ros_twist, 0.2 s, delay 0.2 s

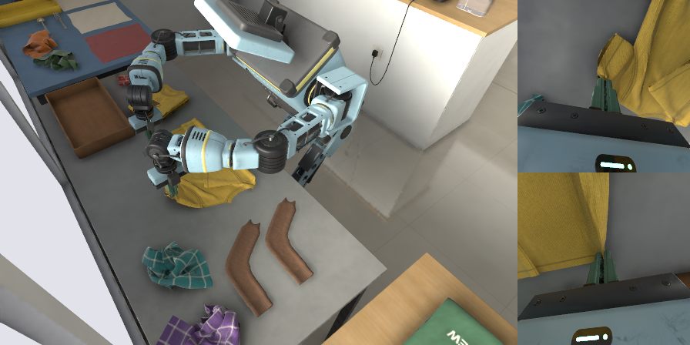R 595 -184 30, 4 -2 -100, 100 7 4, 4. L 652 126 64, 4 1 -100, -100 -6 -4, 2. Base. Camera 828 838 954, -39 -52 -76, -80 59 0

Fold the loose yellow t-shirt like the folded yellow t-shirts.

right_twist: {linear: {x: -0.022, y: 0.000, z: 0.013}, angular: {x: 0.01, y: -0.18, z: 0.00}}
right_gripper: {position: 0.000}
left_twist: {linear: {x: -0.071, y: -0.005, z: 0.052}, angular: {x: 0.02, y: -0.18, z: 0.00}}
left_gripper: {position: 0.000}
cmd_vel: {linear: {x: 0.000, y: 0.000}, angular: {z: 0.00}}
